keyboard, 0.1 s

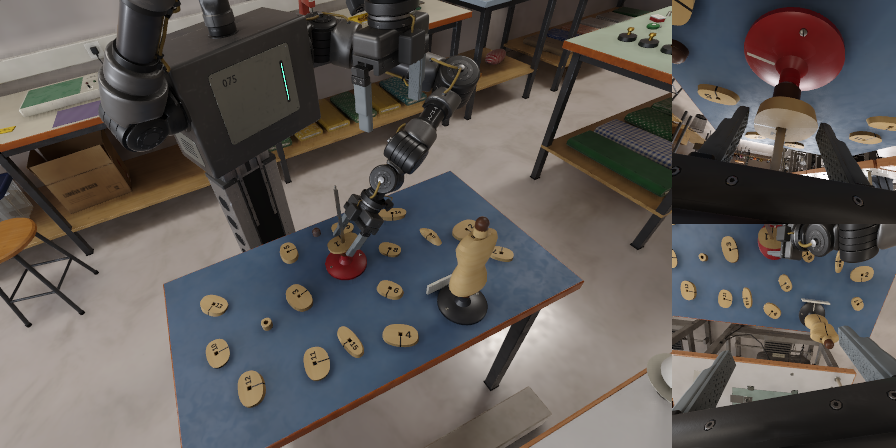R 57 275 525, 0 100 0, 71 0 70, 110. L -56 715 643, -58 77 -26, 42 1 -91, 72. Base. Camera 809, -8 71 70, 99 11 0

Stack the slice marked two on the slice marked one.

L> d6 r1 w3
